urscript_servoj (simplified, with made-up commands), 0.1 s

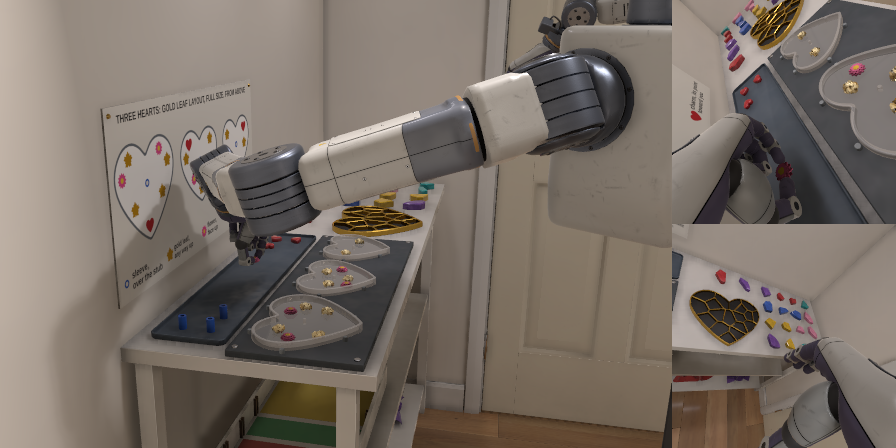R joints 9 118 -5 117 99 -48 30, 472 -409 295, 0 0 -100, 100 0 0, 96, tips 15 -12 123, 21 106 124, 4 106 125, -13 107 122, -28 104 102. L joints 65 43 -72 70 98 -56 -45, 642 225 33, 0 0 -100, -48 88 0, 8, tips 18 -30 106, 18 -62 107, 6 -43 71, -10 -41 63, -22 -39 57. Torso joints 683. Base. Camera -324 968 456, 68 -68 -27, -70 -71 0
right: servoj([0.1496, 2.0594, -0.0926, 2.0500, 1.7254, -0.8291, 0.5243])
right: rq_move(0)
right: set_thumb([0.015, -0.012, 0.123])
right: set_index([0.021, 0.106, 0.124])
right: set_middle([0.004, 0.106, 0.125])
right: set_ring([-0.013, 0.107, 0.122])
right: set_little([-0.028, 0.104, 0.102])
left: servoj([1.1332, 0.7490, -1.2580, 1.2295, 1.7051, -0.9691, -0.7786])
left: rq_move(233)
left: set_thumb([0.018, -0.030, 0.106])
left: set_index([0.018, -0.062, 0.107])
left: set_middle([0.006, -0.043, 0.071])
left: set_ring([-0.010, -0.041, 0.063])
left: set_little([-0.022, -0.039, 0.057])
set_torso([0.683])
set_base([0.000, 0.000, 0.0000])

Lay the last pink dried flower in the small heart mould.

right: servoj([0.1501, 2.0594, -0.0922, 2.0494, 1.7266, -0.8296, 0.5234])
left: servoj([1.1614, 0.6731, -1.3093, 1.2580, 1.7028, -0.9660, -0.7604])
left: rq_move(236)
left: set_index([0.018, -0.061, 0.107])
left: set_ring([-0.010, -0.040, 0.063])
set_base([0.000, 0.000, 0.0003])
